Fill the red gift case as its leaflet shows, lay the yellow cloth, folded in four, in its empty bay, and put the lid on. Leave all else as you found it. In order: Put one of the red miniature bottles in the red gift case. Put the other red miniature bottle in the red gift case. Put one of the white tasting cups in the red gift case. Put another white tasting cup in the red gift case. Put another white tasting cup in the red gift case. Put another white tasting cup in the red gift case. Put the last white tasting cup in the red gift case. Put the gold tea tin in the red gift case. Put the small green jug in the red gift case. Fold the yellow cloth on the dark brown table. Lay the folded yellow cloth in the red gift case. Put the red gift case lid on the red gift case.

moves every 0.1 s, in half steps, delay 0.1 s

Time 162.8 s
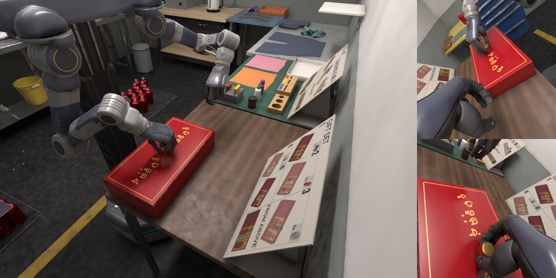C542 R461637389503600503596497528015t515527623i524558626m506557625r490543556l478542551e377633393 L505622447500600500541500591022t515472624i524435625m507435625r490460566l478461559e494596537

R500500496t502522493i498487495m499490494
Rt501508498i499496498m500496498
Rt500499500i500501500m501501500
Rt500498500i499502500m501502500
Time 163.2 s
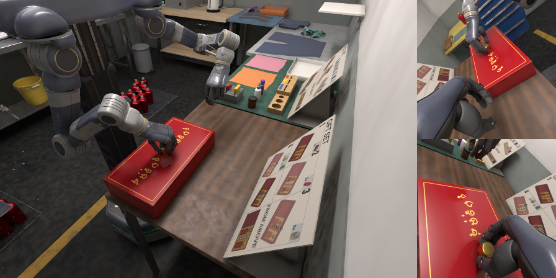C542 R461637388502600503596497529016t515527623i524559626m505557625r490543556l478542551e378633393 L505622447500600500541500591022t515472624i524435625m507435625r490460566l478461559e494596537

Rt500496500i499503500m501503500
Rt500495500i499504500m501504500
Rt500487501i500515500m500518500r500498504l500499504
Rt500484501i500519499m500522499r500499503l500499503
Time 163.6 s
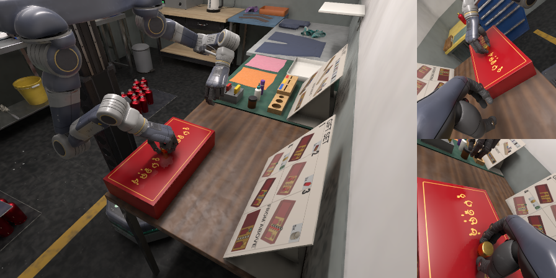C542 R461637388503600503596497529028t515523623i524567626m506565625r490542557l478541552e378633393 L505622447500600500541500591022t515472624i524435625m507435625r490460566l478461559e494596537

Rt500484501i500513499m500517499r500498506l501498506
Rt500488501i500503500m500503500r500500504l501499503
R498498500t500491500i500497500r500500504l500500503
R496480498t500494500m500496501r500500502l500500502
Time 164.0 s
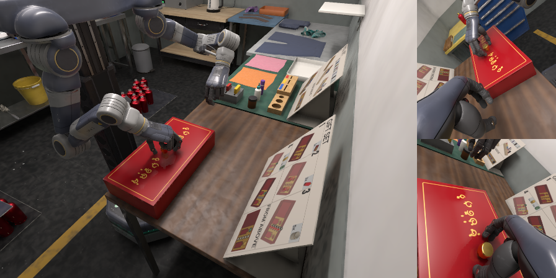C542 R461637388503600503596497529055t515508624i524578625m506578625r490541563l478540557e378633393 L505622447500600500541500591022t515472624i524435625m507435625r490460566l478461559e494596537

R496456498t500501500m500498500r500500502
R496438494t500509500r500500502l501500501
R495428488t500511500l501500501
R495422476r500499501
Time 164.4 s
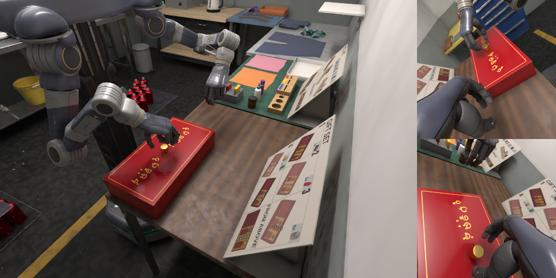C542 R461624387503600503596497529048t515513624i524576625m506576625r490541565l479539559e382629375 L505622447500600500541500591022t515472624i524435625m507435625r490460566l478461559e494596537

R493420468r500499501
R493432472
R493452480
R496476490
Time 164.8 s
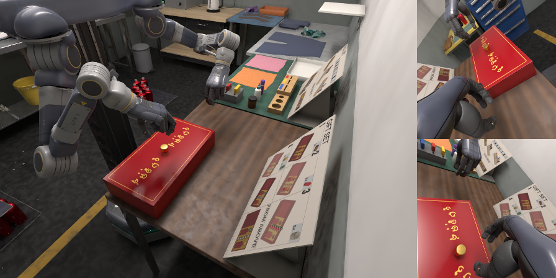C542 R460609381503600503596496529044t515517624i524576625m506576625r490540566l479539559e387619358 L505622447500600500541500591022t515472624i524435625m507435625r490460566l478461559e494596537

hold
R498498500
hold
R498500500
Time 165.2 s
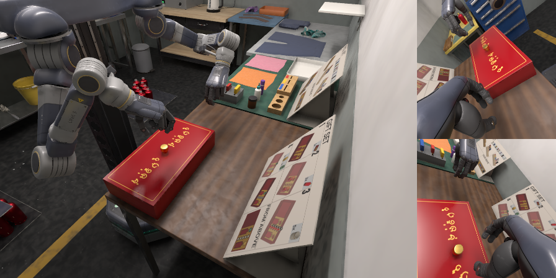C542 R460608380503600503596496529044t515517624i524576625m506576625r490540566l479539559e388618357 L505622447500600500541500591022t515472624i524435625m507435625r490460566l478461559e494596537

hold
hold
hold
hold
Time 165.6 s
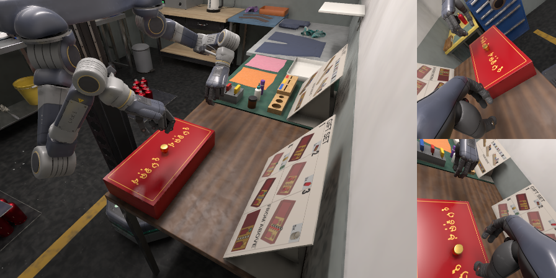C542 R460609380503600503596496529044t515517624i524576625m506576625r490540566l479539559e388618357 L505622447500600500541500591022t515472624i524435625m507435625r490460566l478461559e494596537

hold
hold
hold
hold
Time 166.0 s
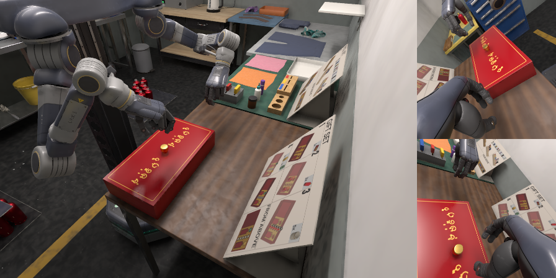C542 R460609380503600503596496529044t515517624i524576625m506576625r490540566l479539559e388618357 L505622447500600500541500591022t515472624i524435625m507435625r490460566l478461559e494596537

done
